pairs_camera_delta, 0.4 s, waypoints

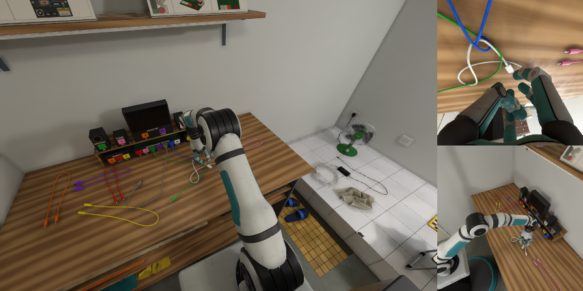R -73 69 966, 30 78 55, 89 -2 -45, 35, tips 0 28 100, 21 -7 146, 14 20 147, -14 19 147, -21 -7 147. Base. Camera 783, 0 -73 -68

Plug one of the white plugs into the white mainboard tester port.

position x=+4 y=+4 z=+3 rotation rx=+0.5 ry=+4.0 rz=+2.3 grip=-1 thumb thumb_x=+0 thumb_y=+0 thumb_z=-1 index index_x=+0 index_y=+0 index_z=+0 middle middle_x=+0 middle_y=+0 middle_z=+0 ring ring_x=-1 ring_y=+0 ring_z=+0 little little_x=+0 little_y=+0 little_z=+0 | base forward=+0 left=+0 turn_left=+0.0
